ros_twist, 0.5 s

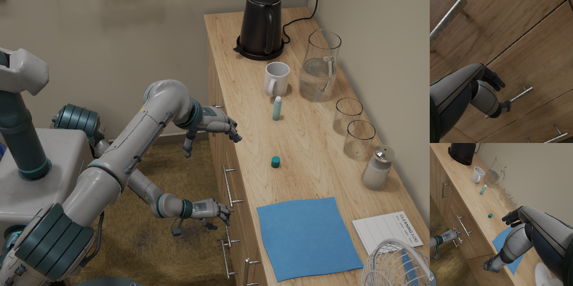R 416 120 709, 0 0 -100, 80 60 0, 93, tips 15 -10 122, 21 103 119, 4 105 123, -13 105 119, -28 101 98. L 442 269 134, 47 6 -88, -86 -18 -47, 33, tips 15 -24 122, 21 -72 123, 4 -72 123, -12 -72 120, -28 -74 108. Camera 467 -611 1488, -4 68 -73, 100 5 0

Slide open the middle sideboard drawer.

right_twist: {linear: {x: 0.000, y: 0.000, z: 0.000}, angular: {x: 0.00, y: 0.00, z: 0.00}}
right_gripper: {position: 0.093}
right_thumb: {thumb_x: 0.000, thumb_y: 0.000, thumb_z: 0.000}
right_index: {index_x: 0.000, index_y: 0.000, index_z: 0.000}
right_middle: {middle_x: 0.000, middle_y: 0.000, middle_z: 0.000}
right_ring: {ring_x: 0.000, ring_y: 0.000, ring_z: 0.000}
right_little: {little_x: 0.000, little_y: 0.000, little_z: 0.000}
left_twist: {linear: {x: 0.009, y: 0.004, z: -0.022}, angular: {x: 0.01, y: -0.01, z: 0.00}}
left_gripper: {position: 0.023}
left_thumb: {thumb_x: 0.000, thumb_y: -0.010, thumb_z: 0.000}
left_index: {index_x: 0.000, index_y: 0.010, index_z: 0.000}
left_middle: {middle_x: 0.000, middle_y: 0.010, middle_z: 0.002}
left_ring: {ring_x: 0.000, ring_y: 0.013, ring_z: 0.000}
left_little: {little_x: 0.000, little_y: 0.006, little_z: 0.000}
